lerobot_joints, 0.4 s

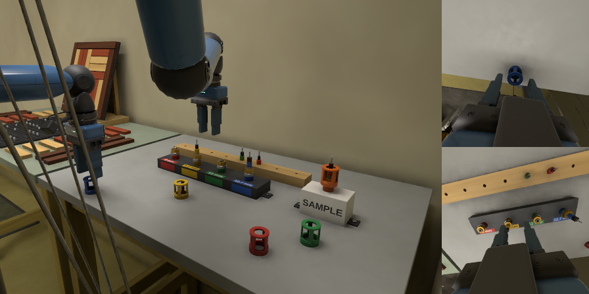R joints -31 21 83 0 -104 31, 493 36 988, 0 0 -100, 0 -100 0, 37. L joints -8 -36 125 0 -89 7, 210 198 910, 0 0 -100, -1 -100 0, 54. Torso joints 830. Base. Camera -167 -515 1203, 76 58 -30, 61 -79 0
{"right_j1.pos": -31.3, "right_j2.pos": 21.3, "right_j3.pos": 82.7, "right_j4.pos": 0.0, "right_j5.pos": -103.8, "right_j6.pos": 31.4, "right_grip.pos": 39, "left_j1.pos": -7.8, "left_j2.pos": -36.2, "left_j3.pos": 124.6, "left_j4.pos": 0.0, "left_j5.pos": -88.6, "left_j6.pos": 7.4, "left_grip.pos": 58, "t1.pos": 829.8, "forward.pos": 0.0, "left.pos": 0.0, "turn_left.pos": 0.0}

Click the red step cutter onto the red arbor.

{"right_j1.pos": -20.4, "right_j2.pos": 25.8, "right_j3.pos": 75.2, "right_j4.pos": -0.1, "right_j5.pos": -100.8, "right_j6.pos": 20.5, "right_grip.pos": 39, "left_j1.pos": -7.7, "left_j2.pos": -36.2, "left_j3.pos": 124.6, "left_j4.pos": 0.0, "left_j5.pos": -88.6, "left_j6.pos": 7.3, "left_grip.pos": 58, "t1.pos": 829.8, "forward.pos": 0.0, "left.pos": 0.0, "turn_left.pos": 0.0}
